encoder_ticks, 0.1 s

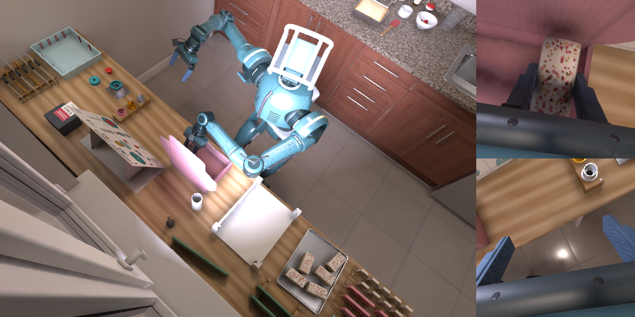R joints 91 100 -64 130 -90 82 31, 374 -397 271, 55 1 -83, 1 -100 0, 110. L joints 81 2 -86 86 -132 97 95, 520 -50 120, 54 13 -83, 25 -97 1, 43. Torso joints 370. Base. Camera 816 514 1357, -35 -30 -89, -82 56 14
3083,3181,1323,3528,1028,2979,2402,110,2975,2068,1069,3030,544,3149,3134,43,370,0,0,2048

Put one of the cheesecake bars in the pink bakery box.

3083,3180,1323,3528,1028,2980,2403,110,2965,2069,1061,3020,535,3134,3130,40,370,0,0,2048
